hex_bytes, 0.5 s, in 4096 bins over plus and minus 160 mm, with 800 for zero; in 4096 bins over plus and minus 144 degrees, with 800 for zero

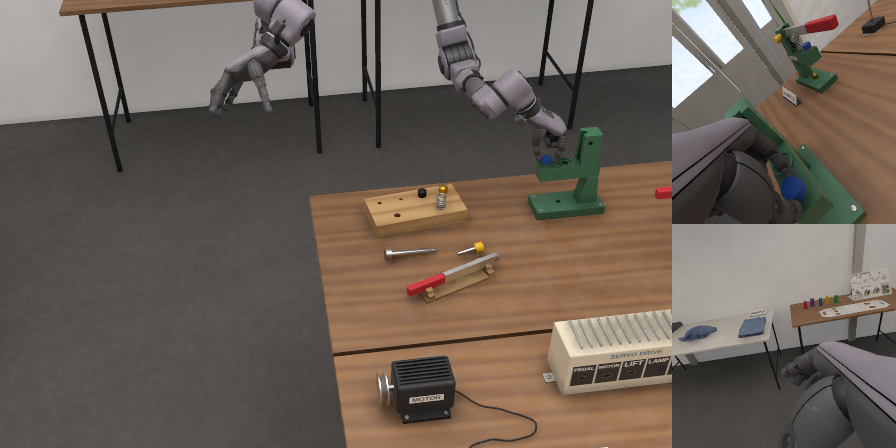R -228 833 1449, -5 71 -70, -98 9 17, 96, tips 15 -12 123, 26 105 124, 5 106 125, -16 106 122, -40 102 103. L 500 1157 1719, 0 100 0, -100 0 2, 10, tips 14 -29 125, 22 -65 127, 5 -44 75, -11 -40 66, -27 -38 60. Base. Camera 1330, -2 62 78, 100 4 0

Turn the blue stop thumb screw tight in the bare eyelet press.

8008008008008008000008008008008008008008008008008008008008008008008067EB7FA801800921FFF82E64F7337E29A07178007FF7C68028017C88007FF7CD800800800
